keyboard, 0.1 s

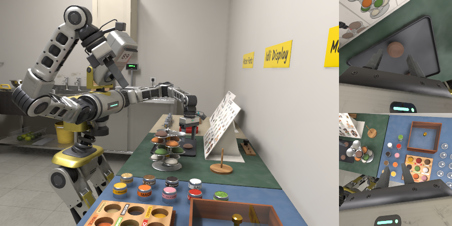R -134 49 757, 55 82 16, 27 0 -96, 32. L 119 380 1366, 0 100 0, -74 0 -67, 66. Base. Camera 441, 1 17 98, 100 -4 0

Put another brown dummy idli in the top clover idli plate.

L> f9
